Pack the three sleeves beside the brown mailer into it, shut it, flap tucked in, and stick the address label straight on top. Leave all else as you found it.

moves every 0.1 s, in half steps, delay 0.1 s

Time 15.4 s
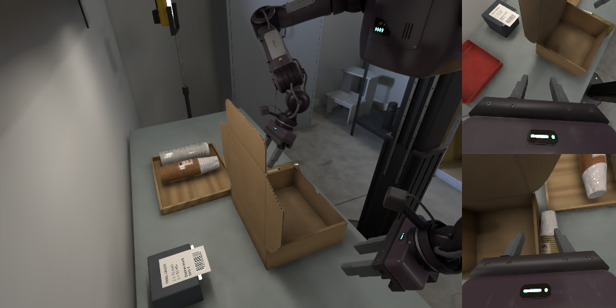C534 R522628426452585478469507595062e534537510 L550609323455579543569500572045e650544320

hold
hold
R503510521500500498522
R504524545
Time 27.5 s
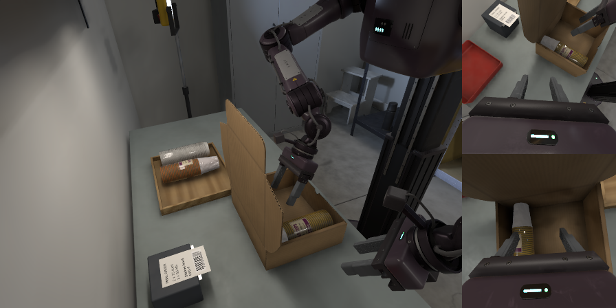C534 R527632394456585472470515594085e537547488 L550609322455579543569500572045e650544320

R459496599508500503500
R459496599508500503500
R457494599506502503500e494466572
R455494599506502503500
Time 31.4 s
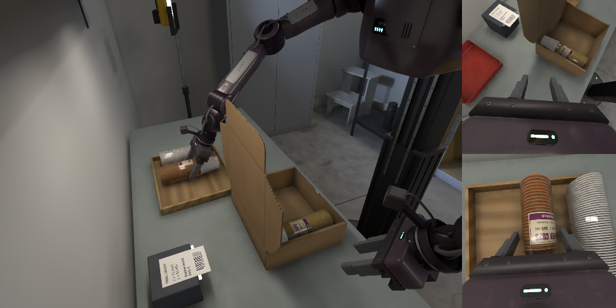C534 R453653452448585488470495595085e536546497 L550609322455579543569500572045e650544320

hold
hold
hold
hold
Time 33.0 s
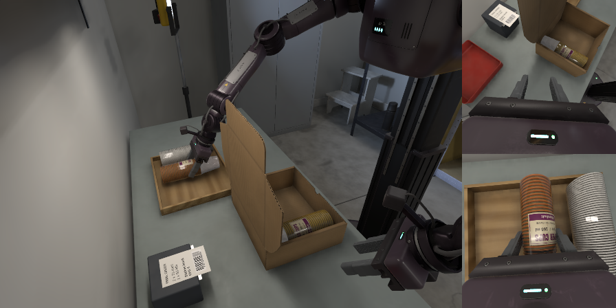C534 R453653452448585489470495595066e536546497 L549609322455579543569500572045e650544320

R506450501
R516438504
R534440505498500500500
R559452509
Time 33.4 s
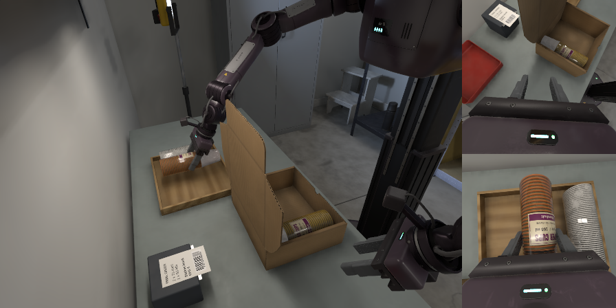C534 R456641451448585488470495595066e534538507 L549609322455579543569500572045e650544320

R583470514498500500500
R595478514e510476558
R601482515498498498500
R603482515496498497500
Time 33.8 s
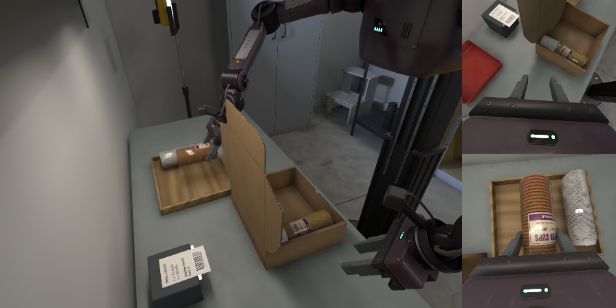C534 R476635454448585487469496595066e536532522 L550609322455579543569500572045e650544320

R603482517
R601482515
R602484509498500500500
R602484497e510498516
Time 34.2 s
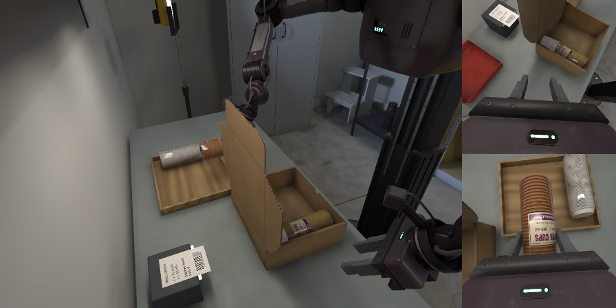C534 R498631456449585485469498595066e541530533 L550609322455579543569500572045e650544320

R596486480502500500500
R584488454506500501500
R568494433508500501500
R549498416508500501500
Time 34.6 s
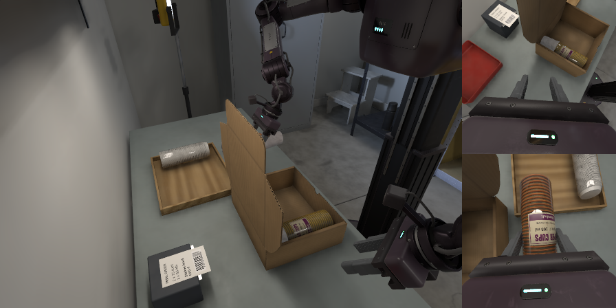C534 R516629447448585488469495595066e538534525 L550609323455579543569500572045e649544320

R536500406510500503500
R528502405510500503500
R524502404510500503500e499540366
R521500408510500503500
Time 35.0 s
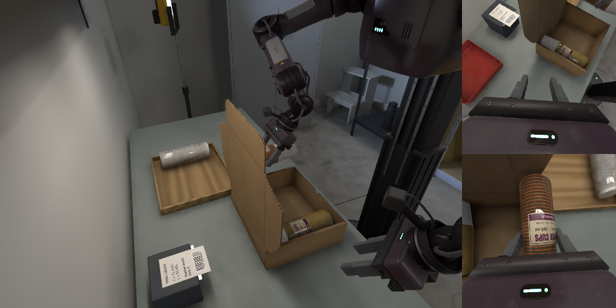C534 R522629426447584494469488594066e536545498 L549610322455579543569500572045e649544320

R520500416510500503500
R516500434508500503500
R513500455506500503500
R507498481
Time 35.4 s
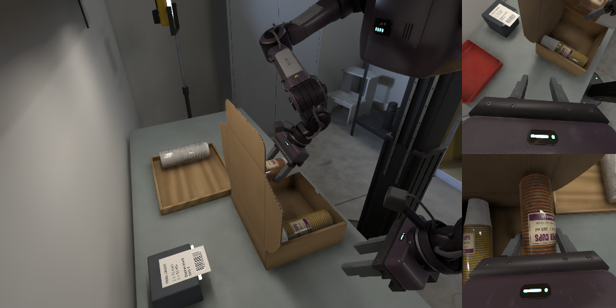C534 R526630410445583499470481593066e540549478 L550610322455579543569500572045e650544320

hold
R499498504
hold
R500500502
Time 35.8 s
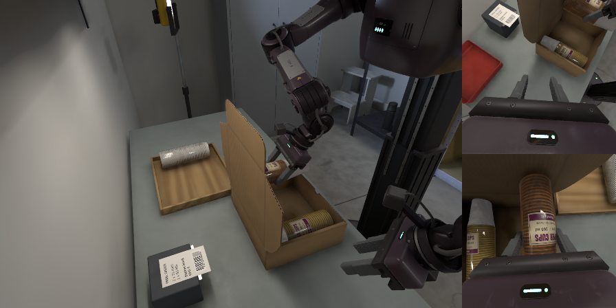C534 R526630410445583499470481593066e540549477 L549609323455579543569500572045e650544320

R494516499
R486538496
R490558499
R498568502
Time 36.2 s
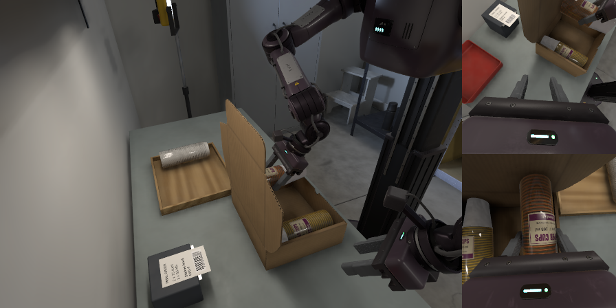C534 R523638409445583500470480593066e541551477 L550609322455579543569500572045e650544320

R501564504
R500552502
R500538502
R502528502
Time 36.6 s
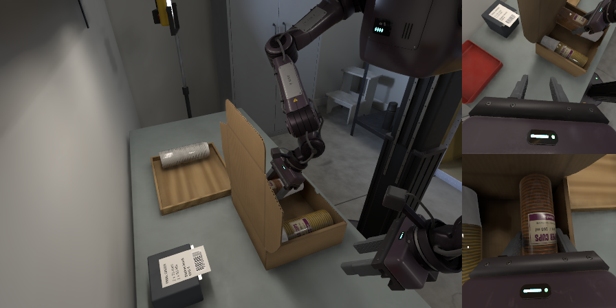C534 R523650409445583499470481593066e543554475 L550609322455579543569500572045e650544320

R502518502
R502510502498500500510
R500504502498500500504
R499502504
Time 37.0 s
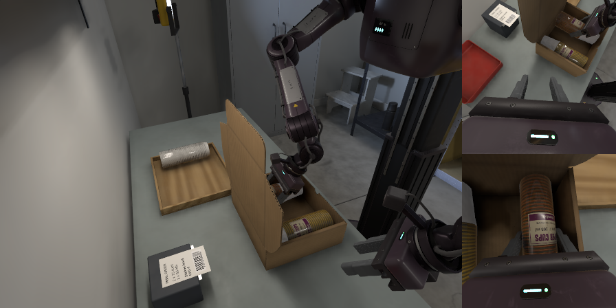C534 R523653409445583499470481593066e544554475 L550609322455579543569500572045e650544320

R502500502
hold
hold
hold
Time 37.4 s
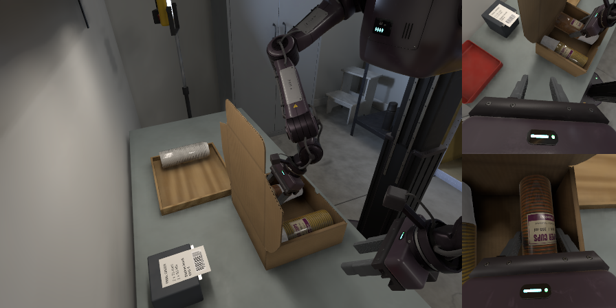C534 R523654409445583499469481593070e544554474 L550609322455579543569500572045e650544320

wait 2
R504476499
R507450495
R509426493
R509416495502500500517
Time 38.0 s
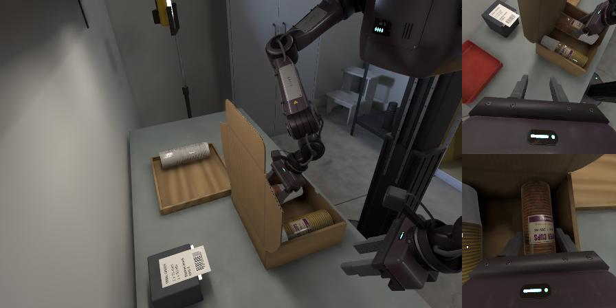C534 R524646408445583498469481593070e542553476 L549609322455579543569500572045e650544320

R498426512
R483446534500500500500
R464468564498500500500
R453484584
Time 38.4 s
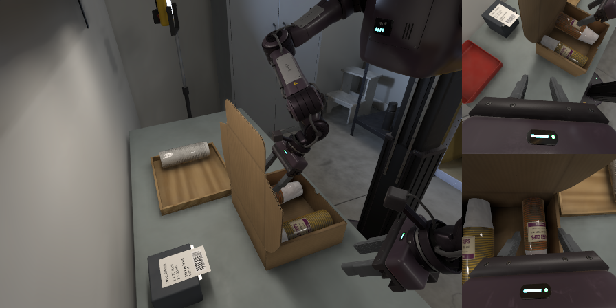C534 R522632411445583498469482593087e538549484 L550610322455579543569500572045e650544320

R448490592498498500500
R444492591e483456592
R439496586e488454585
R434500579498500500500e497460578
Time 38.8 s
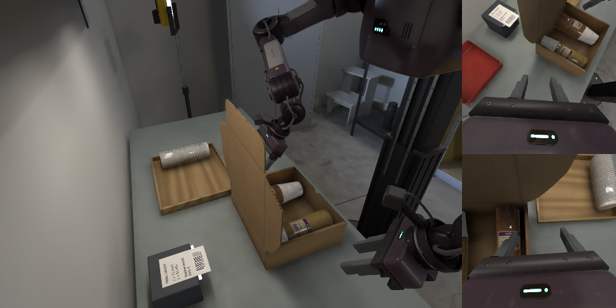C534 R509630431445583497468483593087e534540505 L549609323455579543569500572045e650544320

R428504576e502466569
R425506574e506472557
R421508569498498500500e508476546
R418510567
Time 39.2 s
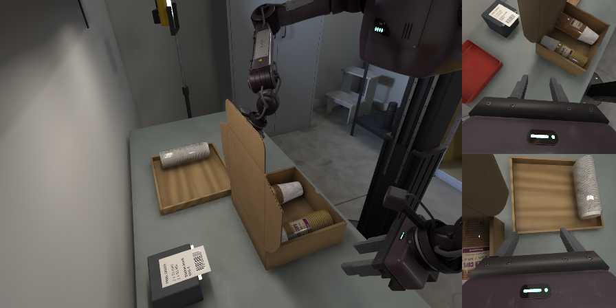C534 R493632447445584496468483593087e535533519 L550609322455579543569500572045e650544320

R418512567
R418512565
R418512565
R418510565
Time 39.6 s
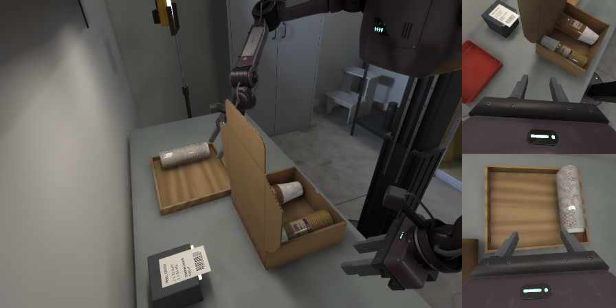C534 R474635461446584495467484593087e537532523 L550609322455579543569500572045e650544320

R422510563
R429510560
R445508547
R461504533
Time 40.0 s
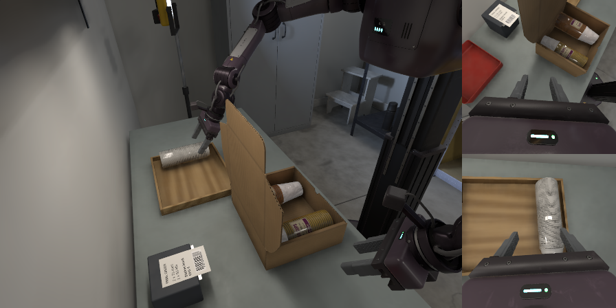C534 R457637474446584495467484593087e537533522 L549609322455579543569500572045e650544320

R481500517
hold
R502498502
hold
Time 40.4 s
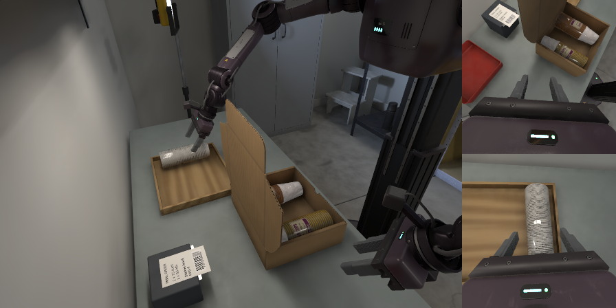C534 R453638477445584495467484593087e537533522 L550609322455579543569500572045e650544320

R500502500
R492516501
R482530499
R474544498
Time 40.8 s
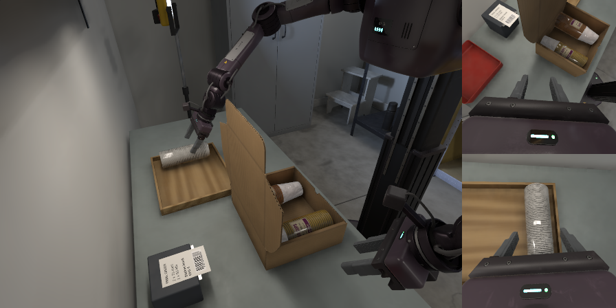C534 R451642477446584495467484593087e536536518 L550609323455579543569500572045e650544320

R470548498
R476538501
R486522500
R494512501
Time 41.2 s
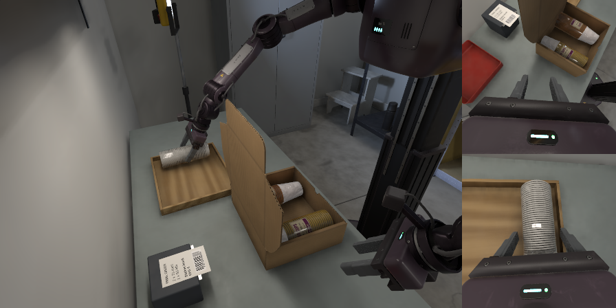C534 R445650476446584495467484593087e536544507 L549610322455579543569500572045e650544320

R498508502500500502478
R500504502
hold
hold
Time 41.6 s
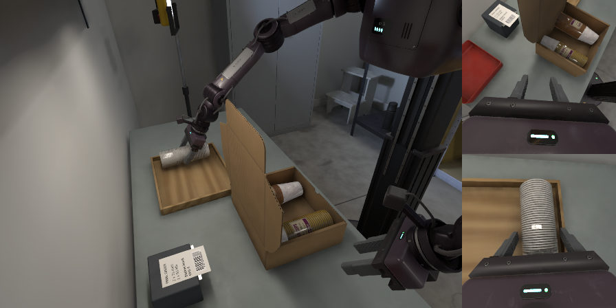C534 R444652476445583495467484593085e537546505 L550609322455579543569500572045e650544320

R502498502
hold
hold
R504498503500500500495
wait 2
R504476501
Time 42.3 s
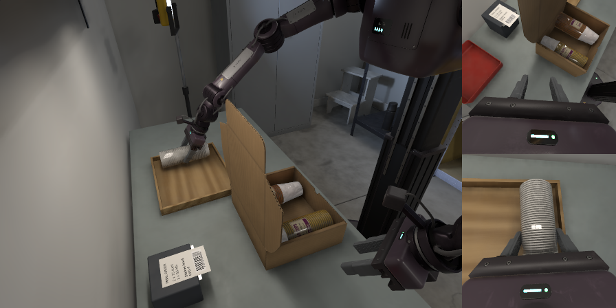C534 R444652476445583495467484593070e537546505 L550609322455579543569500572045e650544320

R509452495
R518436490498500500500
R537438483e492450541
R562452477496502499500
